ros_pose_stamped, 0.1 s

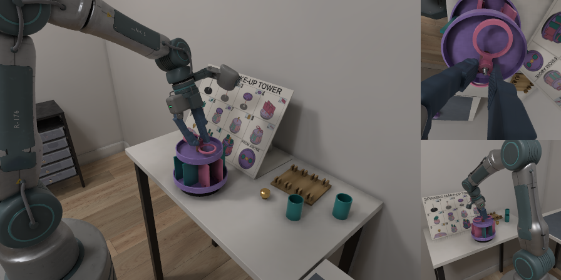R 499 5 957, 14 -34 -93, 99 3 14, 22. Base. Camera 98 -618 1370, 49 72 -49, 82 -57 -2
pose: {position: {x: 0.4994, y: 0.0052, z: 0.9570}, orientation: {x: 0.694, y: 0.695, z: -0.072, w: 0.171}}
gripper: {position: 0.0219}
base: {forward: 0.0000, left: 0.0000, turn_left: 0.000}

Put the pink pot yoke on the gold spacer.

pose: {position: {x: 0.4995, y: 0.0052, z: 0.9560}, orientation: {x: 0.695, y: 0.695, z: -0.071, w: 0.170}}
gripper: {position: 0.0369}
base: {forward: 0.0001, left: 0.0001, turn_left: 0.000}
